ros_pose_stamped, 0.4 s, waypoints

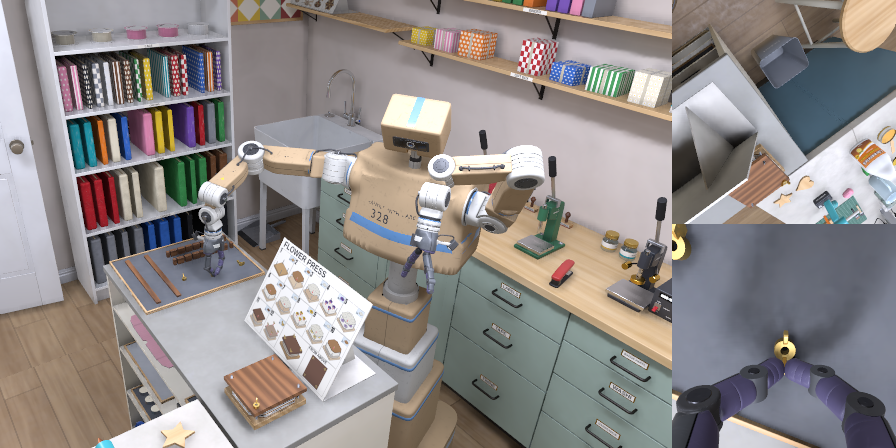R 330 -573 886, 0 0 -100, -100 -6 0, 0, tips 0 -7 145, 0 8 146. L 419 205 1193, 42 7 -91, 68 63 36, 126, tips 0 101 127, 0 -100 130. Base. Camera 1596 642 2031, -76 -44 -48, -53 85 5
right_pose: {position: {x: 0.3302, y: -0.5725, z: 0.8865}, orientation: {x: -0.728, y: 0.685, z: 0.001, w: 0.000}}
right_gripper: {position: 0.0000}
right_thumb: {thumb_x: 0.0000, thumb_y: -0.0074, thumb_z: 0.1451}
right_index: {index_x: 0.0000, index_y: 0.0075, index_z: 0.1458}
left_pose: {position: {x: 0.4194, y: 0.2048, z: 1.1928}, orientation: {x: 0.411, y: 0.886, z: 0.124, w: 0.177}}
left_gripper: {position: 0.1261}
left_thumb: {thumb_x: 0.0000, thumb_y: 0.1011, thumb_z: 0.1270}
left_index: {index_x: 0.0000, index_y: -0.0999, index_z: 0.1302}
base: {forward: 0.0000, left: 0.0000, turn_left: 0.000}

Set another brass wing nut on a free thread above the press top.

right_pose: {position: {x: 0.3302, y: -0.5728, z: 0.8900}, orientation: {x: -0.728, y: 0.685, z: 0.001, w: 0.000}}
right_thumb: {thumb_x: 0.0000, thumb_y: 0.0086, thumb_z: 0.1368}
right_index: {index_x: 0.0000, index_y: -0.0145, index_z: 0.1328}
left_pose: {position: {x: 0.4193, y: 0.2046, z: 1.1928}, orientation: {x: 0.410, y: 0.886, z: 0.123, w: 0.177}}
left_thumb: {thumb_x: 0.0000, thumb_y: 0.1006, thumb_z: 0.1264}
left_index: {index_x: 0.0000, index_y: -0.1019, index_z: 0.1288}
